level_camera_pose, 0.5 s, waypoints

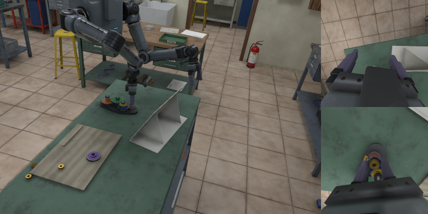R -116 944 1535, 0 100 -1, 10 -1 -99, 36. L 311 805 1622, 27 94 -21, -61 0 -79, 94. Base. Camera 1031, 4 54 84, 100 -8 0
R471736634500600499510499401036 L578701656527594479439500421094 B500500500

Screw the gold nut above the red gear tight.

R471736634501600500596499471036
